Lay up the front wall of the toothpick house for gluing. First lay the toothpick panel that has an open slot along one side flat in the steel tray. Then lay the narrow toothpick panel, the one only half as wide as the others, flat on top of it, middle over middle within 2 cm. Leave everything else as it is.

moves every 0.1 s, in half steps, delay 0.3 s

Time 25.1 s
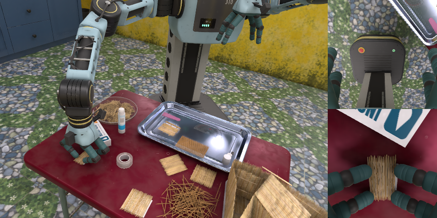C534 R455630370500600500589500454022t519482609i519520609m481518608r481482609e457547442 L569554445500600500405500470112t519566631i519434631m481434631r481566631e638513474

R502452502
R501438504
R502434502
R502448502
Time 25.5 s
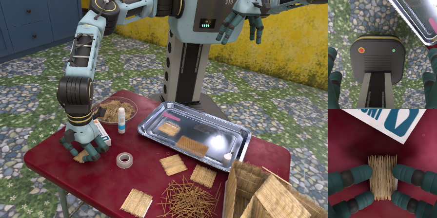C534 R455627370500600500589500454020t519482609i519518609m481518608r481482609e457546442 L568554445500600500405500470112t519566631i519434631m481434631r481566631e638513474

hold
hold
hold
hold
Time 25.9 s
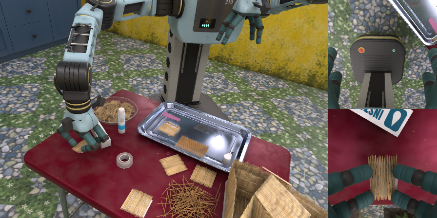C534 R455618370500600499589500454020t519482608i519518609m481518609r481482609e454542444 L569554445500600500405500470112t519566631i519434631m481434631r481566631e638513474

R503480505
R505462507
R512438511
R520422514500502500500
R538410526500504500500
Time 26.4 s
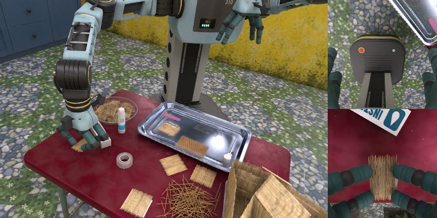C534 R455617370500600500589500454020t519482608i519518609m481518609r481482609e454542445 L568554445500600500405500470112t519566631i519434631m481434631r481566631e638513474

R555406540
R576418556500504500500e471476535
R595436566
R607460575502504498500
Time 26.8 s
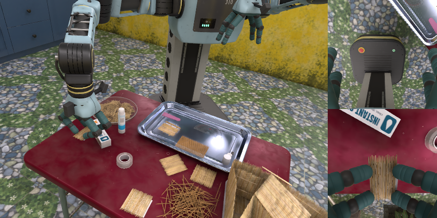C534 R459604373500600499588500453020t519482608i519518609m481518609r481482609e449538449 L569554445500600500405500470112t519566631i519434631m481434631r481566631e638513474

R613478578
R614492580502504498500
R614502580
R613516580502504498500
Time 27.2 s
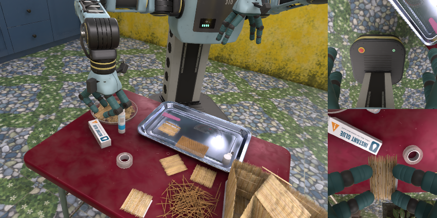C534 R473595382499600499587500451020t519482608i519518609m481518609r481482609e445536455 L569554445500600500405500470112t519566631i519434631m481434631r481566631e638513474

R609534577
R596558570502504498500e516498481
R582576559e519506475
R560588545e516508479
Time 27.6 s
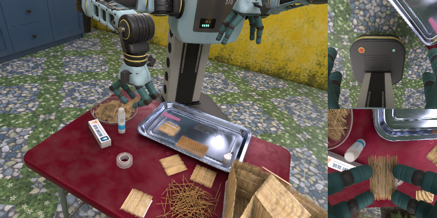C534 R491595394499600499586500450020t519482608i519518609m481518609r481482609e445536455 L569554445500600500405500470112t519566631i519434631m481434631r481566631e638513474

R541588531500502498500e516514479
R525578519t500503499m500493496
R516562513500504498500
R509540508
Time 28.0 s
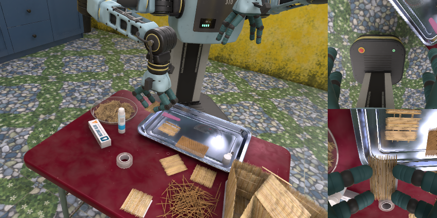C534 R504607403499600499586501448020t519482608i519518609m481518609r481482609e447537451 L569555445500600500405500470112t519566631i519434631m481434631r481566631e638513474

hold
hold
hold
hold
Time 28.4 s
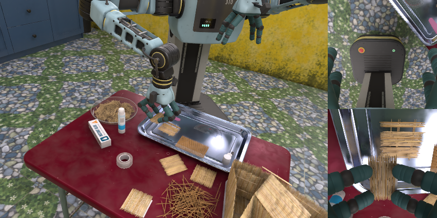C534 R506616405499600500585500447020t519482609i519518609m481518609r481482609e449539450 L569554445500600500405500470112t519566631i519434631m481434631r481566631e638513474

R511506506
R524514511
R538524516
R544530517
R542534516
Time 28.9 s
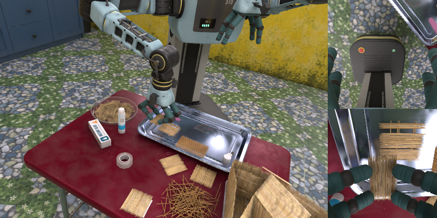C534 R506617405500600500585500447020t519482609i519518609m481518608r481482609e449539449 L569554445500600500405500470112t519566631i519434631m481434631r481566631e638513474

R536536513500502498500
R527534509
R517530507
R509522506
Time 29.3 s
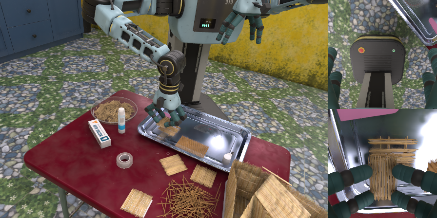C534 R512622407499600500585500447020t519482609i519518609m481518608r481482609e453540446 L569554445500600500405500470112t519566631i519434631m481434631r481566631e638513474

R504514503t500502499i500496498m500495497r500505497
R502508502t500501500i500499499m500498499r500502499
Rt500499500i500501500m500501500r500499500
Rt500496500i500503500m500503500r500496500
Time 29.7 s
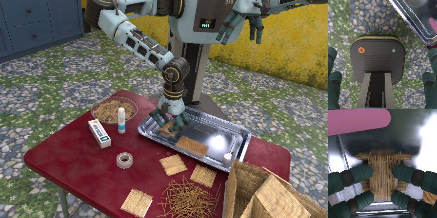C534 R516627408500600500584500446020t519482609i519518609m481518608r481482609e455541443 L569554445500600500405500470112t519566631i519434631m481434631r481566631e638513474

Rt500495500i500505500m500505500r500495500
Ri500504500m500504500
hold
hold
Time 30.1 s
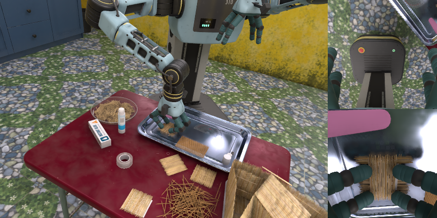C534 R516628408500600500584500446023t519480609i519520609m481519609r481480609e455542443 L569554445500600500405500470112t519566631i519434631m481434631r481566631e638513474

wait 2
R500496500t500497501i500503501m500503501r500498501
R500494500i500503502m500504502r500497502
R500492500i500503502
R500488502m500502501r500498501
R502478502
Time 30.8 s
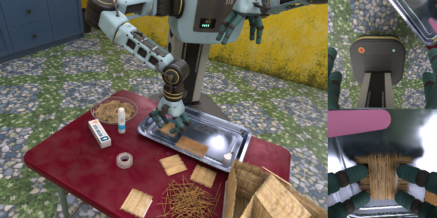C534 R516628408500600500584500446030t519477609i519523609m481523609r481477609e455542443 L569554445500600500405500470112t519566631i519434631m481434631r481566631e638513474

R502466502t500496504i500505504m500504504r500495504e496486501
R502454502t500485515i500517518m500517518r500483518e497482505
R500442502t500484518i500516518m500515518r500484518
R500428502
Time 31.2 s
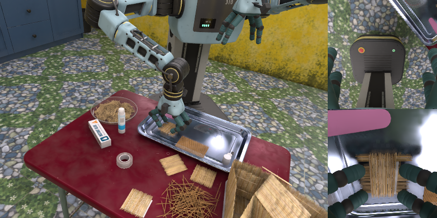C534 R516626408501600500584500446035t519474610i519526611m481526610r481474611e455541444 L569554445500600500405500470112t519566631i519434631m481434631r481566631e638513474

R500414500t500495506i500505505m500505505r500495505
R502404500i500502502m500502502r500498502
R502400502
R502406502m500501501
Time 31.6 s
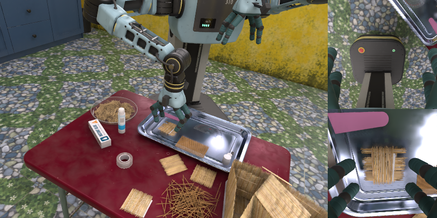C534 R516619408501600500584499446066t519458627i519541627m481541627r481459627e453538445 L569555445500600500405500470112t519566631i519434631m481434631r481566631e638513474

R502416502
R502432500
R502448502
R500466500
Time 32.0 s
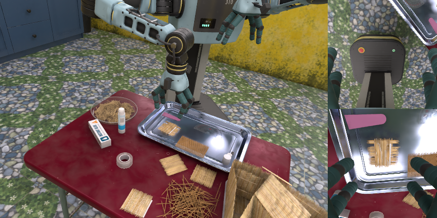C534 R516603408501600500584499446070t519457629i519543629m481543629r481457629e451535447 L569554445500600500405500470112t519566631i519434631m481434631r481566631e638513474

Re504486499
hold
R502498502
hold
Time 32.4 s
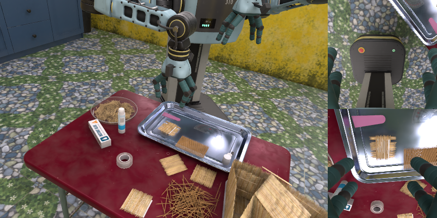C534 R516594408501600500584499446070t519457629i519543629m481543629r481457629e451533448 L569554445500600500405500470112t519566631i519434631m481434631r481566631e638513474

hold
hold
hold
hold
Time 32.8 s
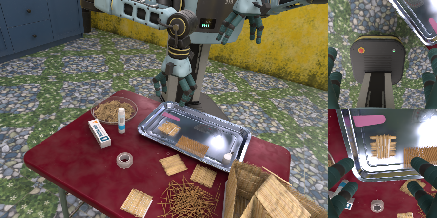C534 R516594408501600500584500446070t519457629i519543629m481543629r481457629e451532448 L569554445500600500405500470112t519566631i519434631m481434631r481566631e638513474

hold
hold
hold
hold
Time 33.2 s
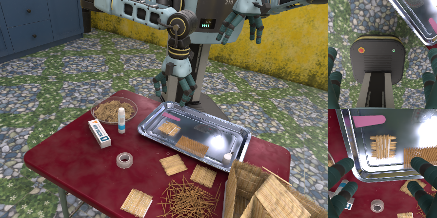C534 R516594408500600500584500446070t519457629i519543629m481543629r481457629e451532448 L569554445500600500405500470112t519566631i519434631m481434631r481566631e638513474

hold
hold
hold
hold
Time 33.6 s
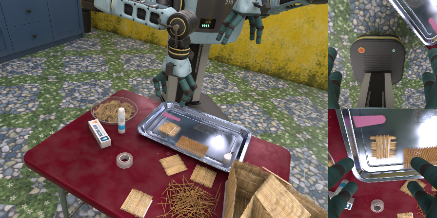C534 R516594408500600500584500446070t519457629i519543629m481543629r481457629e451532448 L569554445500600500405500470112t519566631i519434631m481434631r481566631e638513474

done
